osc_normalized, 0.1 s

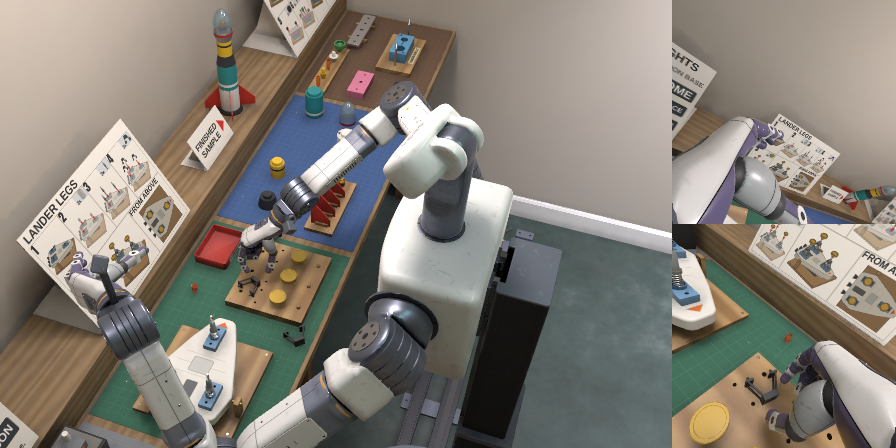R 508 -195 893, -9 25 -96, 94 34 0, 22, tips 15 21 124, 15 72 126, 7 43 74, -10 40 66, -21 39 60. L 564 223 1358, 21 -94 -26, -93 -27 26, 96, tips 15 12 123, 21 -106 124, 4 -106 125, -13 -107 122, -28 -104 102. Camera -85 924 2364, 23 -65 -72, -94 -34 1

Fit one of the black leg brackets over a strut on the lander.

[-0.002, -0.011, 0.003, 0.042, 0.003, -0.137, 0.55, 0.000, 0.000, 0.000, 0.000, 0.000, 0.000, 0.000, 0.000, 0.000, 0.000, 0.000, 0.000, 0.000, 0.000, 0.000, 0.000, 0.000, 0.000, 0.000, 0.000, 0.000, -1.00, 0.000, 0.000, 0.000, 0.000, 0.000, 0.000, 0.000, 0.000, 0.000, 0.000, 0.000, 0.000, 0.000, 0.000, 0.000]
